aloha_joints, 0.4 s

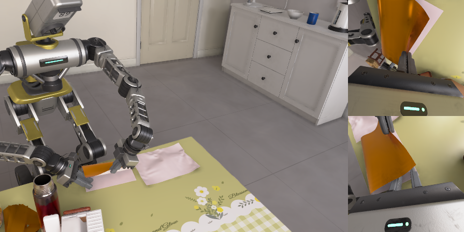R joints 30 33 -49 95 -121 47 -22, 492 -56 16, 39 63 -68, 85 -52 0, 22. L joints 72 5 -77 33 102 -89 -74, 526 34 66, -34 -40 -85, 94 -21 -27, 1. Torso joints 106. Camera 1303 -390 846, -63 58 -51, 64 76 8
[1.262, 0.091, -1.342, 0.573, 1.777, -1.558, -1.296, 0.01, 0.520, 0.574, -0.850, 1.654, -2.107, 0.817, -0.387, 0.20, 0.106]

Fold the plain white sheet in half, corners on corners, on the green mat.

[1.260, 0.089, -1.342, 0.570, 1.776, -1.557, -1.298, 0.00, 0.559, 0.678, -0.873, 1.737, -2.003, 0.903, -0.540, 0.25, 0.106]
